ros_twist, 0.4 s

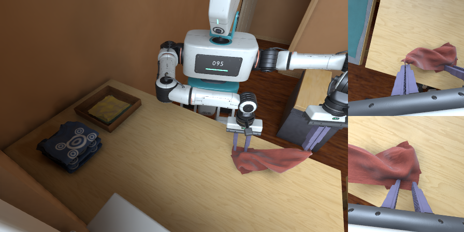R 396 147 18, 4 15 -99, -13 -98 -16, 33. L 443 350 148, 10 1 -99, 7 -100 0, 2. Base. Camera 906 -67 690, -69 -12 -71, -17 98 0

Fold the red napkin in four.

right_twist: {linear: {x: -0.038, y: -0.015, z: -0.002}, angular: {x: -0.02, y: 0.00, z: -0.19}}
right_gripper: {position: 0.034}
left_twist: {linear: {x: 0.000, y: 0.000, z: 0.000}, angular: {x: 0.00, y: 0.00, z: 0.00}}
left_gripper: {position: 0.005}
cmd_vel: {linear: {x: 0.000, y: 0.000}, angular: {z: 0.000}}
